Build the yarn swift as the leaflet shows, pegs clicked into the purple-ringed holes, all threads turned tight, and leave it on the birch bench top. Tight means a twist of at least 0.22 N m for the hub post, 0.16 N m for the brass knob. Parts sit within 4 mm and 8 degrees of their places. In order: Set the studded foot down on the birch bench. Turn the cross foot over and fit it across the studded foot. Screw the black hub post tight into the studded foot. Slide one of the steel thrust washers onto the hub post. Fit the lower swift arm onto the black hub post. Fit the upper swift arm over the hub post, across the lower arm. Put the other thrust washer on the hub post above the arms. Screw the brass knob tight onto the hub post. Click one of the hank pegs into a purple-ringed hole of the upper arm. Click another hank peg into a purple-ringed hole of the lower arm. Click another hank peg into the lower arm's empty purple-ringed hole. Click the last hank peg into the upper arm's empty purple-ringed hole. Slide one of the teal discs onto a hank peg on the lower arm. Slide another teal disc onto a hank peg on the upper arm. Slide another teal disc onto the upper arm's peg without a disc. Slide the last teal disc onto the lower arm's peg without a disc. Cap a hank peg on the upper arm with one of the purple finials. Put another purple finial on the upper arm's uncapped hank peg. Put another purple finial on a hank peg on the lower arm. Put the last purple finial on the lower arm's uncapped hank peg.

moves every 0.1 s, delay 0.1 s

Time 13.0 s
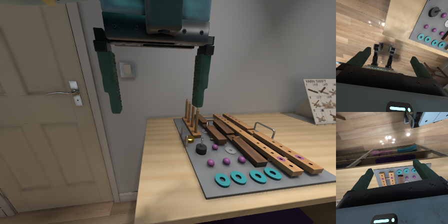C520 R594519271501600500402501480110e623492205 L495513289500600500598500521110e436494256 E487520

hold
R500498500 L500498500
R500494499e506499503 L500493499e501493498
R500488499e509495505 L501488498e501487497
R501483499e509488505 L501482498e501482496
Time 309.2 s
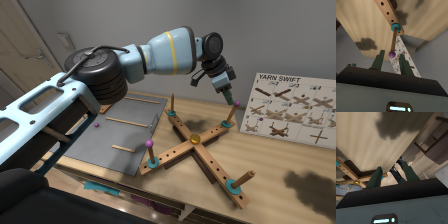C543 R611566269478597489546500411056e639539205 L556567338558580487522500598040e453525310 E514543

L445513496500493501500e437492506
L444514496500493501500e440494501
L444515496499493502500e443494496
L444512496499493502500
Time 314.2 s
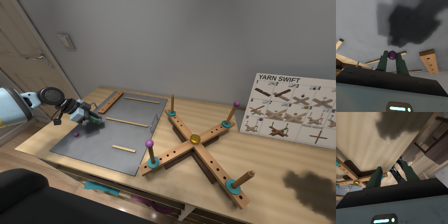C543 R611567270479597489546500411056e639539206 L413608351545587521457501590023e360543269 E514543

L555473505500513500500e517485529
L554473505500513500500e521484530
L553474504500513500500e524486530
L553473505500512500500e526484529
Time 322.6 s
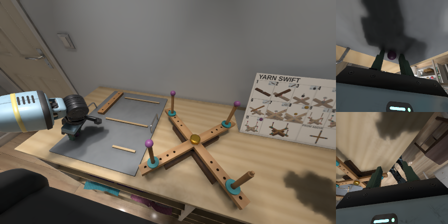C543 R611567270478597489546500411056e639539206 L382618333450587499500499400040e365541278 E514543

hold
hold
hold
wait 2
L504487499500503500500
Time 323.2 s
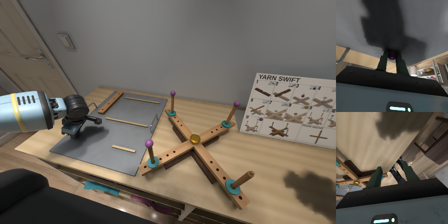C543 R611567270478597489546500411056e639539206 L382618333450586499500499400023e365541278 E514543

L512474498500506500500
L528468494500513500500
L542470491500520500500
L549472489500524500500
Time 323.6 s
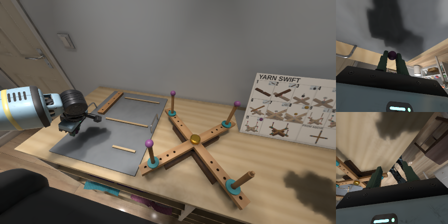C543 R611567270479597489546500411056e639539205 L388609332450587505489499401023e364540276 E514543

L550472489500524500500
L550472489500524500500
L550472489500524500500
L550473489500523500500e517482518
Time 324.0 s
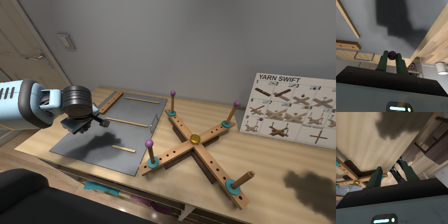C543 R611567270479597489546500411056e639539205 L409596327455586523455500411023e366536280 E514543

L551473489500523500500
L551473489499524500500
L551472489499524500500
L551473488500523500500e527476519
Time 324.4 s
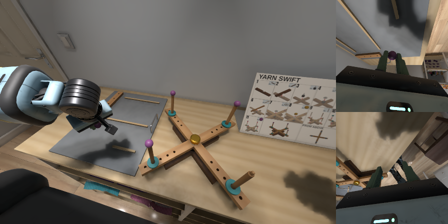C543 R611566269479597489546500411056e639539205 L431584322466586537426500432023e375528288 E514543

L552473487500524500500e531475518
L553475486500524500500e531474516
L553478485500524500500
L555481482500525500500
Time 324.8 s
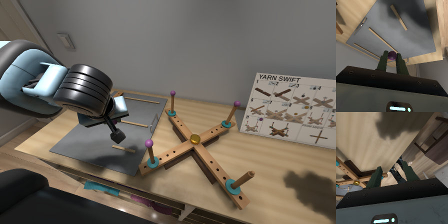C543 R611566270479597489546500411056e639539205 L456572316482586547406499466023e392515297 E514543

L555485479499525499500
L555490477499525499500e538484511
L555494475500525500500
L554497473500524500500
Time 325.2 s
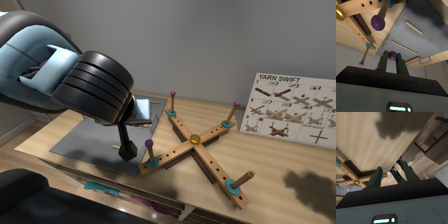C543 R611566269479597489546500411056e639539205 L480566306501586550400499503023e409508302 E514543

L554499472499524499500
L554500472499524499500e544494506
L554500471500524500500
L554500471500524500500
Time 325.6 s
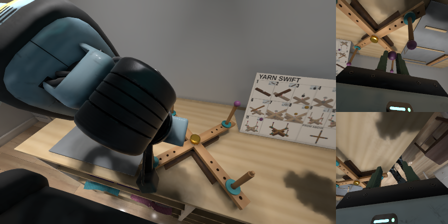C543 R611566270479597489546500411056e639539205 L503565294518587546408499538023e429505305 E514543

L554501470500524499500
L553500470500524499500
L552500470500524499500e540503496
L551500472500523499500e538504495
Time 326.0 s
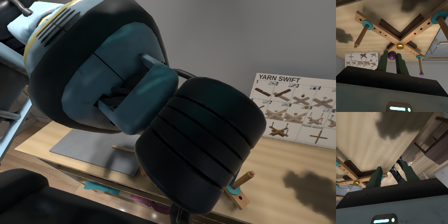C543 R611567270479597489546500411056e639539205 L526565280534587537427499568023e448507305 E514543

L546500474500521500500e534506495
L534499481500516500500
L521500488500510499500
L510499495500505499500
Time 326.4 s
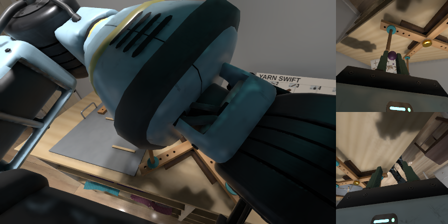C543 R611566269478597489546500411056e639539206 L542565271542587527447499585023e459508303 E514543

hold
hold
hold
hold
L506503505
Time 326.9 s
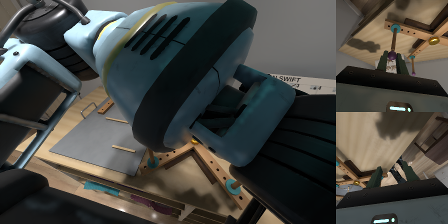C543 R611566269478597489546500411056e639539205 L545565269544586525451500587023e460509302 E514543

L512506509499500500500
L513508510
L511508508500500499500
L506508504
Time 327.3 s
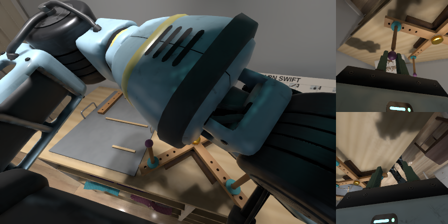C543 R611566269478597489546500411056e639539205 L549567273544587524450501587023e463512303 E514543

L502509501
L500509500
L500508500
L500505500
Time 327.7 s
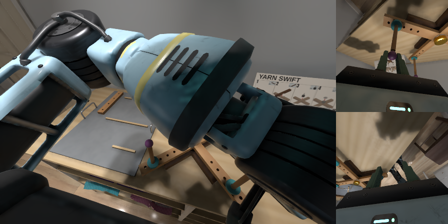C543 R611566269478597489546500411056e639539205 L550571273544586525451501587023e463514303 E514543

hold
hold
hold
L500500501500500500517
hold
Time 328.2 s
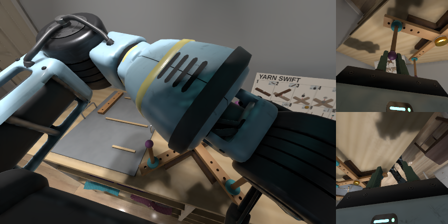C543 R611566269478597489546500411056e639539205 L550572273544586524451501587023e463514303 E514543

hold
hold
L500500500
hold
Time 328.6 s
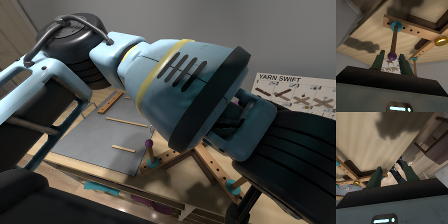C543 R611566269478597489546500411056e639539205 L550572273544586525451501587040e463514303 E514543

hold
L494488497
L488474493
L488461493e488477494
L491455495e488475492
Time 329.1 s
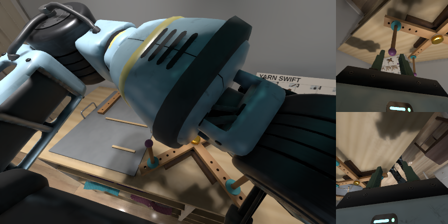C543 R611566269478597489546500411056e639539205 L547565272544586525451501587040e461511303 E514543

L494460496
L497475498
L499489500
hold
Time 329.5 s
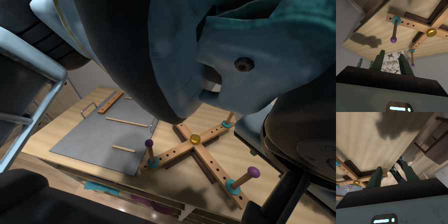C543 R611566269478597489546500411056e639539205 L545550271544586524451501587040e457503300 E514543

hold
hold
L491502506499498502500
L481503513498497503500
L469503522497495504500
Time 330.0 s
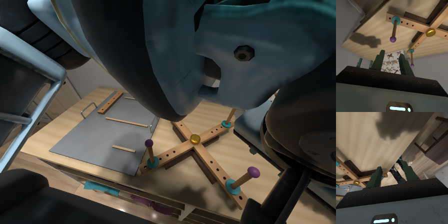C543 R611566269478597489546500411056e639539206 L542551272542587525449501586040e453504302 E514543

L459504528497494505500
L454504531496493506500e455506509
L452504531496493507500e453507507
L452504531496493507500e454508504
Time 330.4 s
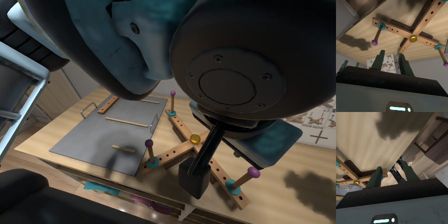C543 R611566269478597489546500411056e639539205 L528552283535591523443501582040e440506305 E514543

L453505531495493506500
L453505532495493506500
L454504532495493506500
L453504532495493506500e460511494
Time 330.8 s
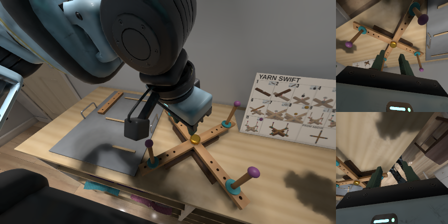C543 R611566269478597489546500411056e639539205 L507554296525595520435501576040e420511307 E514543

L453504531495493506500e461509491
L454504531495493506500
L454504531495492506500
L453503531495492505500
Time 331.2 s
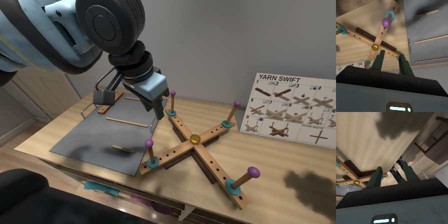C543 R611566269478597489546500411056e639539205 L484556312513598513426501567040e400518303 E514543

L453504531495493505500e472509488
L454504531495493505500
L455503530494493505500
L458503528494494505500
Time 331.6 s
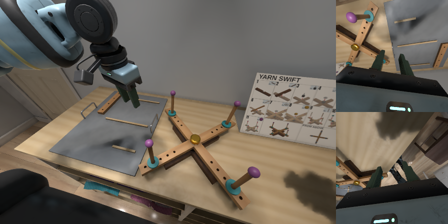C543 R611566269478597489546500411056e639539205 L467557324506600507420501560040e392521299 E514543

L463503524496495504500
L474503517497496503500e493500495
L484501510498497502500e496499497
L493500505
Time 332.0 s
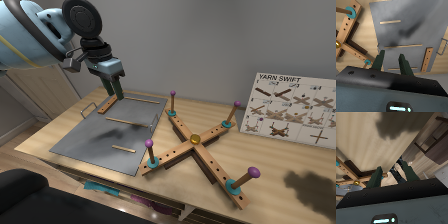C543 R611566269479597489546500411056e639539205 L451559334500600500415500553040e386524297 E514543

hold
hold
hold
hold
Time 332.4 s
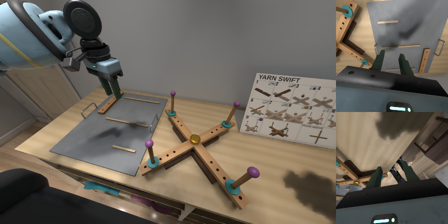C543 R611567270478597489546500411056e639539205 L449559335500600499415500552040e386525297 E514543

hold
hold
hold
hold
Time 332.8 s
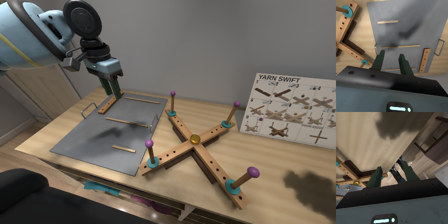C543 R611567270478597489546500411056e639539205 L449559335500600500415500552040e386525297 E514543

hold
hold
hold
hold
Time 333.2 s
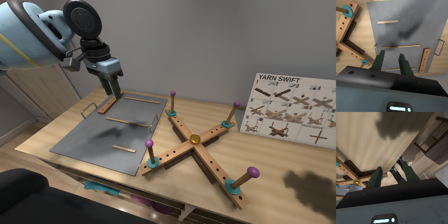C543 R611567270478597489546500411056e639539205 L449559335500600500415500552040e386525297 E514543

done
